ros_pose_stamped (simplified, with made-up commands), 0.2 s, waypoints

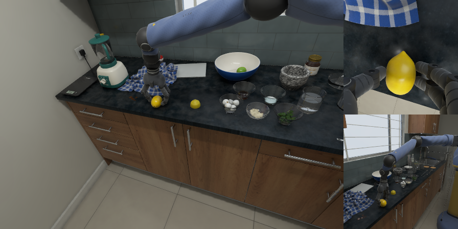R 1037 -557 40, 13 -4 -99, -98 -18 -12, 52, tips 0 -38 177, 15 36 179, -15 37 178. Camera 570 125 641, 37 -65 -66, -91 -38 -14
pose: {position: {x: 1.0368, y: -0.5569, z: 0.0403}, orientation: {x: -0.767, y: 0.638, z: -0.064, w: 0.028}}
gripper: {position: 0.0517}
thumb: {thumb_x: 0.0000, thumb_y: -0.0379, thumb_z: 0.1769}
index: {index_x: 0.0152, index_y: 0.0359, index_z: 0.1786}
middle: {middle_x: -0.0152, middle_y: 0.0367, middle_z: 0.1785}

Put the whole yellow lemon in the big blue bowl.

pose: {position: {x: 1.0362, y: -0.5576, z: 0.0638}, orientation: {x: -0.767, y: 0.638, z: -0.063, w: 0.028}}
gripper: {position: 0.0367}
thumb: {thumb_x: 0.0000, thumb_y: -0.0282, thumb_z: 0.1749}
index: {index_x: 0.0152, index_y: 0.0279, index_z: 0.1766}
middle: {middle_x: -0.0152, middle_y: 0.0289, middle_z: 0.1773}
